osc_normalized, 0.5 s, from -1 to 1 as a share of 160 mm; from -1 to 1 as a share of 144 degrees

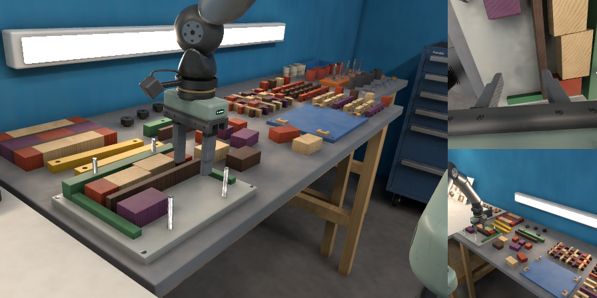R 500 215 69, 0 0 -100, 100 -9 0, 58. Base. Camera 100 683 351, 54 -75 -38, -79 -60 7

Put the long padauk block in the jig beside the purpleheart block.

[0.046, -0.758, 0.000, -0.001, 0.000, -0.034, -0.05, 0.000, 0.000, 0.000]
